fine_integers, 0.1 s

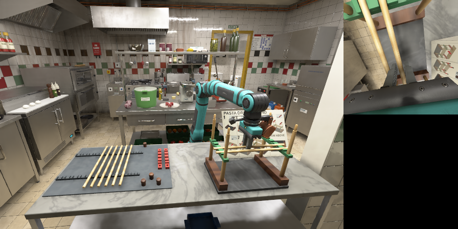R 707 -150 185, 0 0 -100, -94 33 0, 20. Base. Camera 1146 -753 589, -85 40 -34, 42 91 0
70693,-15017,18493,18162,-25621,-28,1983,0,0,0

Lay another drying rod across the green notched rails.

70707,-15044,19161,18162,-25622,-19,2583,-2,1,-1
